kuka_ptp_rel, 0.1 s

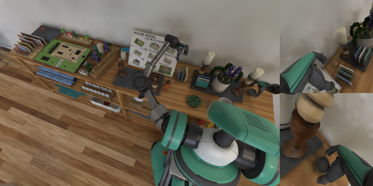R joints 96 56 -88 75 88 -48 -1, 671 -321 835, 1 0 -100, 94 34 1, 82, tips 15 -2 125, 24 95 126, 7 95 126, -10 41 66, -22 39 60. L joints 105 56 -70 76 98 -74 -1, 633 282 1026, -7 -17 -98, -91 42 -1, 70, tips 15 -4 124, 24 -89 126, 6 -89 125, -10 -40 66, -22 -39 59. Torso joints 171. Base. Camera -169 274 1815, 45 20 -87, 37 -93 -2

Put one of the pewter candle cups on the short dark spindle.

R: PTP_REL {A1 0.01, A2 -0.13, A3 -0.65, A4 -0.16, A5 0.17, A6 0.63, A7 -0.01}
R: GRIP(82.4)
L: GRIP(70.3)
